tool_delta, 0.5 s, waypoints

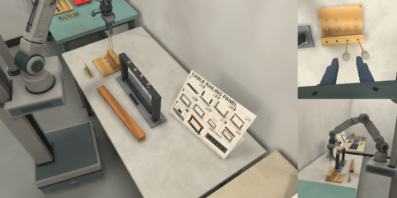R -258 958 1372, 0 100 0, -52 0 85, 35. Base. Camera 1220, 0 77 63, 100 0 0

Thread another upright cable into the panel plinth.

R499497531498501501494 B500500500
